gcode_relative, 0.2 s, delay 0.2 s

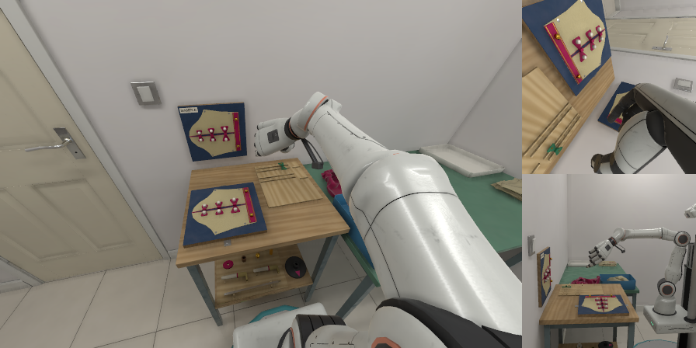R 598 -60 223, 73 -37 -57, 27 93 -25, 46, tips 21 20 177, 21 113 178, 9 62 106, -14 57 94, -30 55 85. Base. Head -14 37. Camera 25 136 553, 78 -19 -60, -24 -97 0

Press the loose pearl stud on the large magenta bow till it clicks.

M2
